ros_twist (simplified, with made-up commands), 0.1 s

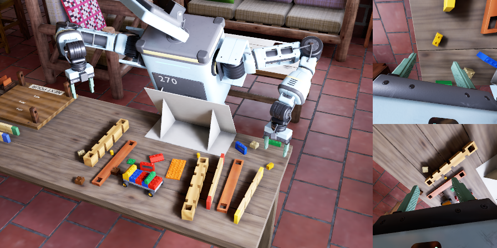R 385 -335 310, 1 -2 -100, -88 47 -2, 75. L 169 502 80, 1 0 -100, -25 -97 0, 82. Base. Camera 1609 741 1244, -74 -34 -58, -41 91 -2

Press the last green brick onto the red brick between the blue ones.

right_twist: {linear: {x: 0.000, y: 0.000, z: 0.000}, angular: {x: 0.00, y: 0.00, z: 0.00}}
right_gripper: {position: 0.075}
left_twist: {linear: {x: 0.000, y: 0.000, z: 0.000}, angular: {x: 0.00, y: 0.00, z: 0.00}}
left_gripper: {position: 0.082}
cmd_vel: {linear: {x: 0.000, y: 0.000}, angular: {z: 0.00}}
